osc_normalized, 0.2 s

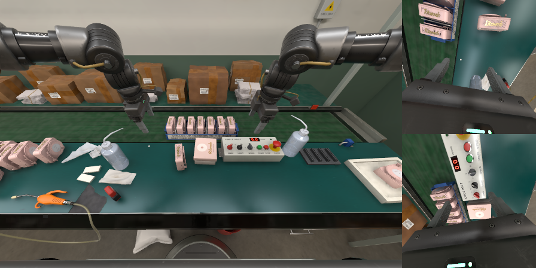R 559 -226 240, 14 6 -99, -99 0 -14, 86. L 560 222 241, 14 -5 -99, -99 1 -14, 86. Base. Head 0 46. Camera 129 0 609, 70 0 -72, 0 -100 0

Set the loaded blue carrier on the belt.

[-0.054, -0.002, 0.037, 0.000, 0.000, 0.000, -0.57, -0.057, 0.002, 0.037, 0.000, 0.000, 0.000, -0.57, 0.000, 0.000, 0.000, 0.000, 0.000]
